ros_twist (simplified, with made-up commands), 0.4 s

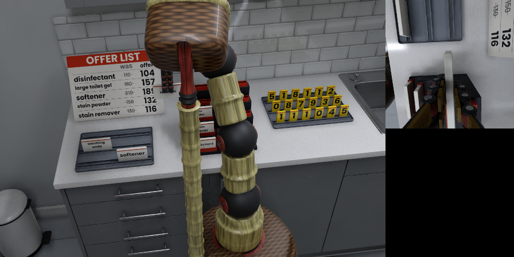R 615 -13 251, 1 1 -100, 93 -36 1, 11. Base. Camera -664 486 1142, 70 -33 -63, -45 -89 -3

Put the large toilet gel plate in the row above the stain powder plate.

twist: {linear: {x: -0.081, y: -0.185, z: 0.020}, angular: {x: 0.00, y: 0.00, z: 0.00}}
gripper: {position: 0.000}
cmd_vel: {linear: {x: 0.000, y: 0.000}, angular: {z: 0.000}}
